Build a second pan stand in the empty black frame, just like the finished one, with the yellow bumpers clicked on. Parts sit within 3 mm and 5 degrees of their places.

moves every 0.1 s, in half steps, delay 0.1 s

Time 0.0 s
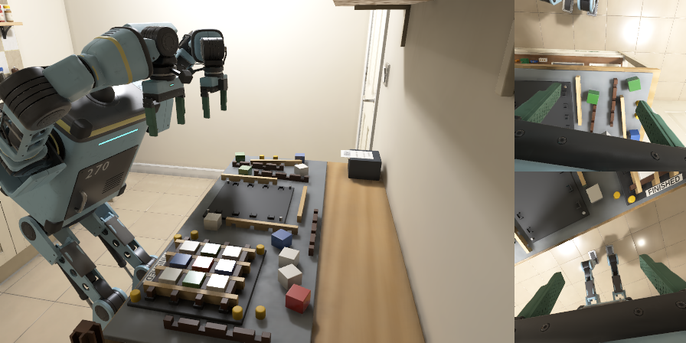C524 R444575477500600499461499408110e395543423 L465585560500600499539501592110e438534633

hold
B505499503
B517498512
B532497524
B545495534
B553495539
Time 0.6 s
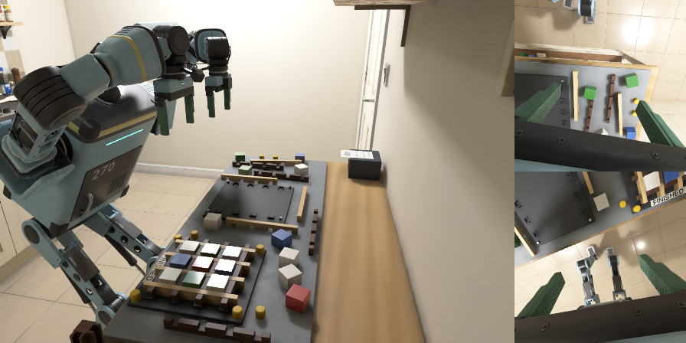C524 R454575478500600499465499406110e405543421 L471585562500600499535501594110e440534633

B555495541
B551495538
B541496530
B527497520
hold
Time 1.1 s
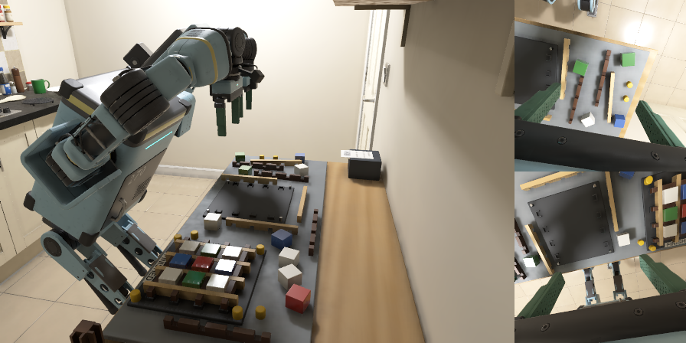C524 R486576479500600499478499402110e445543417 L492586565499600499522501598110e450535632

hold
hold
hold
hold
hold
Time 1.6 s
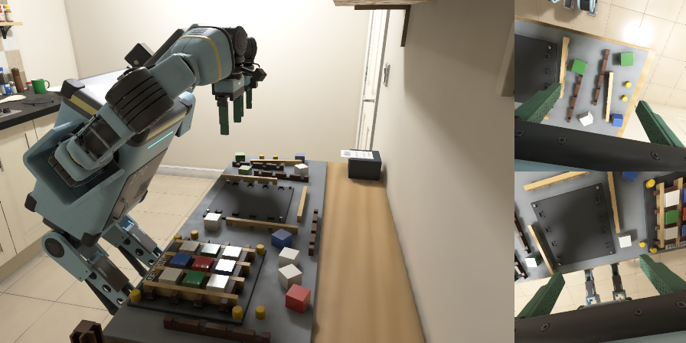C524 R486575480500600499479499402110e448543417 L492585565500600499521501598110e451534632

hold
hold
hold
hold
R499502494
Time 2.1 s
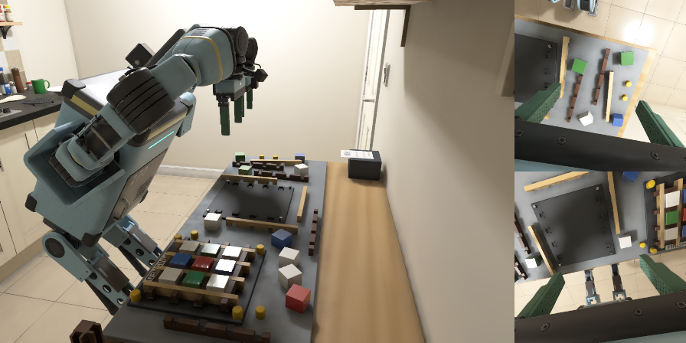C524 R486575480500600499478499402110e449543417 L492585565500600499521501598110e451534632

R496506483500502500500
R490514459500506500500
R485522432500508500500
R480528409500508500500e456528427
R479532399500508500500e446532422
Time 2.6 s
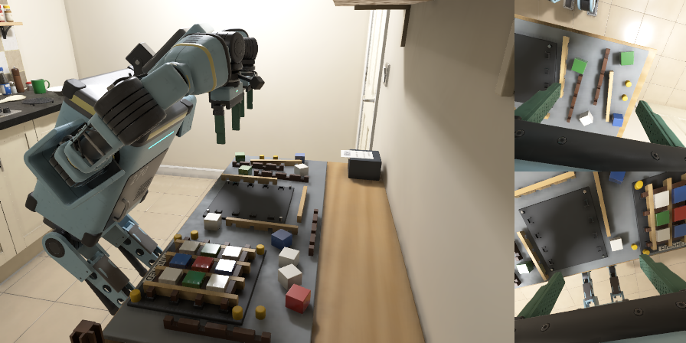C524 R484579469500600499474499403110e445547410 L492585565500600499521501598110e451535632

R477534395500508500500e442538423
R477534395500508500500e437542427
R477536395500508500500e435544435
R477534397500508500500
R478530405498508500500
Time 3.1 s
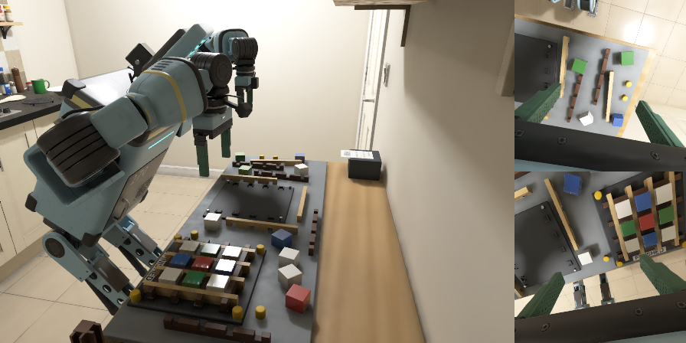C524 R478589441500600500467500405110e429557389 L492586565500600499521501598110e451534632

R482524422498508500500
R489516451
R495508473500504502500
R499504490
R500502498
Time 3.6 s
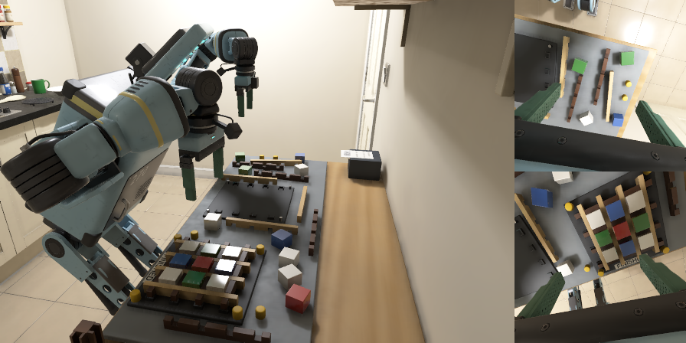C524 R474593426500600500462500407110e418565381 L492585565500600499521501598110e451535632

hold
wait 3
L500500502
L501498506500498500500
L504498515500496498500
L506496523500494498500e485502512
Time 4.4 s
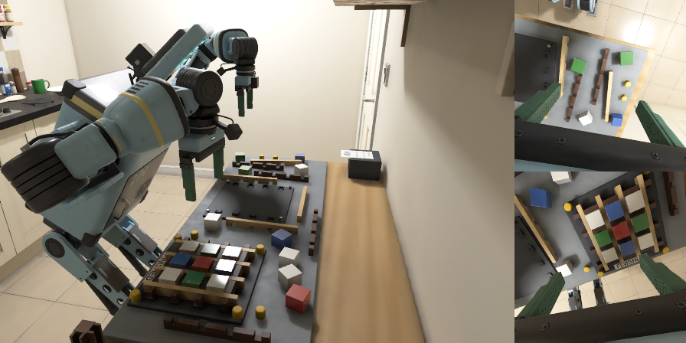C524 R475594426500600500462500407110e418566381 L492585567500600499520501598110e451535633

L505496529498492498500e480504516
L506494535498490496500e478508522
L507496543498488496500e475514526
L507496549498486496500e471516527
L506498553498486496500e469520531
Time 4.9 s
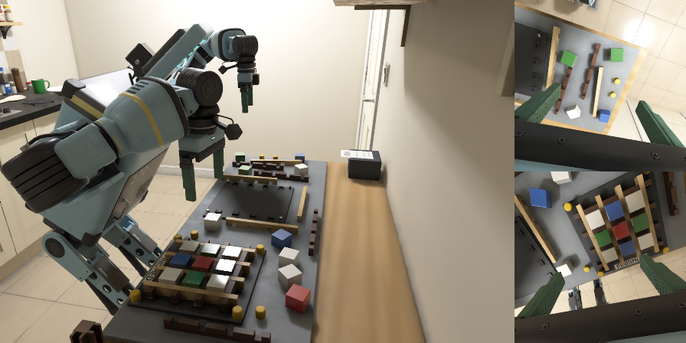C524 R475594426500600500462500407110e418565381 L494584576503600498511502599110e446537638

L504498557496484496500e468524533
L502502559496484498500e468530535
L502506561494484497500e468534535
L502510561494484497500e468538535
L500514558494486499500e472544535
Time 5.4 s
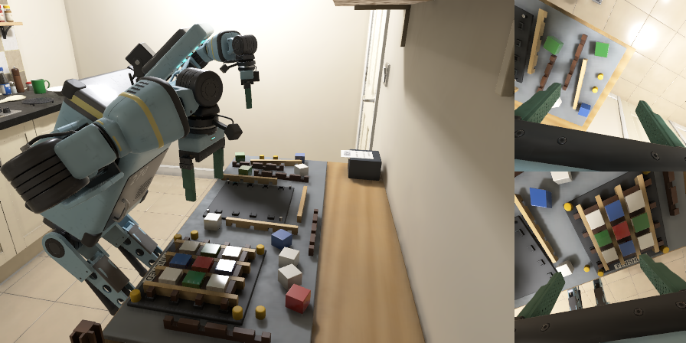C524 R475594426500600500462500407110e418566381 L495584592507600494496506600110e437545647

L498522556494486499500e476550534
L498526552492488501500e478554532
L497530546492490503500e485556529
L498534538492492503500e491560525
L501538528492494503500
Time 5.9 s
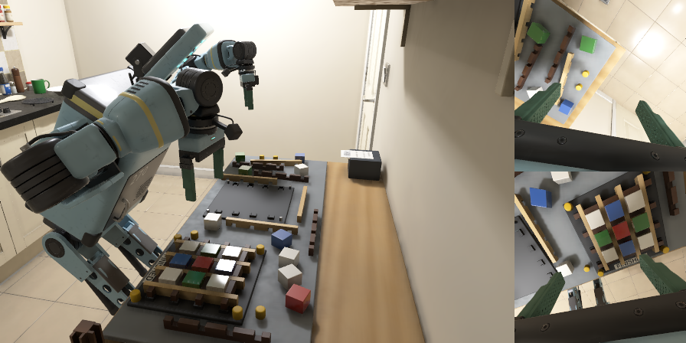C524 R474594426500600500462500407110e418566381 L494591606507599487485514598110e431559656

L504542521492498503500e504564519
L505542513494500503500e513562513
L506540505495502506500e521558508
L509540495495504506500e528552503
L513538487498508504500e534550500
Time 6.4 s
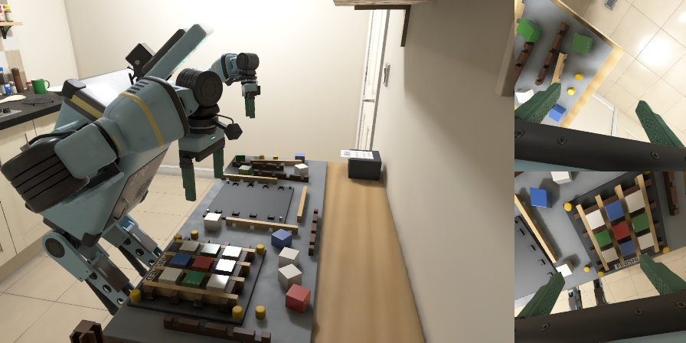C524 R474594426500600500462500407110e418566381 L495602610503598480483520597110e433576660

L514534481500510504500e538548498
L514530477500510504500e541542492
L515526473502512502500e543538489
Re500498502 L517522470504514500500e546528485
L518518468506514501500e548518485
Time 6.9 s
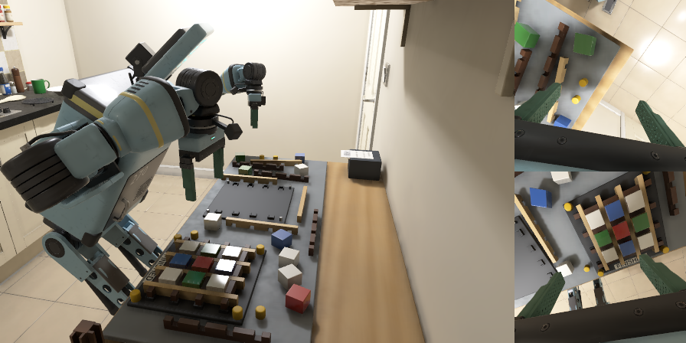C524 R475593426500600500462500407110e418565381 L499611605499598480492520598110e443588659

L518514466508514499500e550514481
L518510468510514499500e546506483
L515506471510512499500e540502482
L513502473508512497500e536498482
L513502475510512497500e534494482
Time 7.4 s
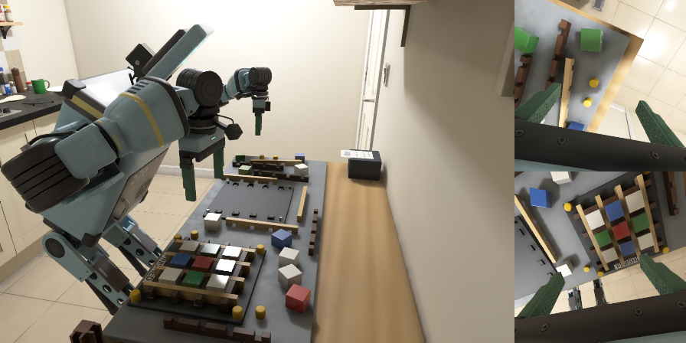C524 R475593426500600500462499407110e418565381 L504614597497599488504513599110e455590654

L512500479510510497500e532494481
L510498481508508497500e526492485
L508498485508508497500e522490486
L507496487508506497500
L505498488506504497500
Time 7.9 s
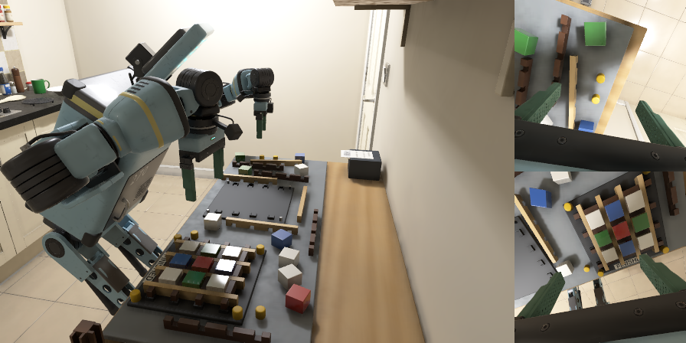C524 R474594426500600500462499407110e418565381 L506613591499600497513504599110e463589649

L505498492504504498500
hold
L502498498502502500500e502494500
hold
hold
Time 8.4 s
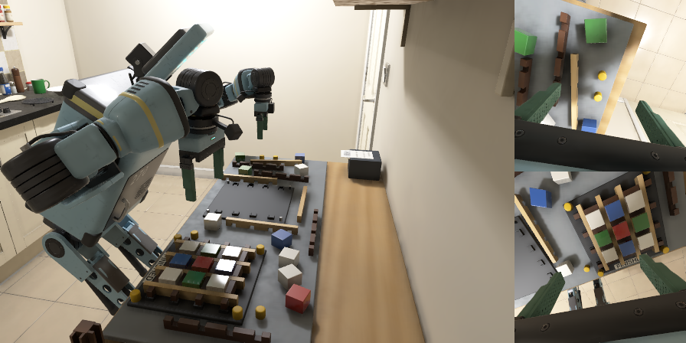C524 R475594426500600500462499407110e418565381 L507613590500600500516500599110e466588647

hold
hold
L500528502500498500500
L498556504498498500464
L497572508498498500500
L497568508498498500460
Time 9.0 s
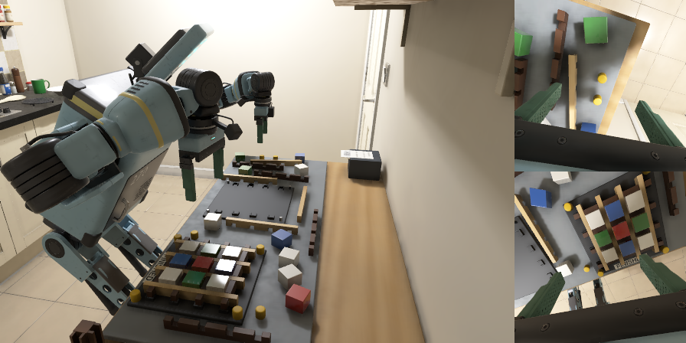C524 R475594426500600500462500407110e418566381 L507619590500600500515500599102e464589649

L500544504498498500460
L500516500498500500465
hold
hold
hold
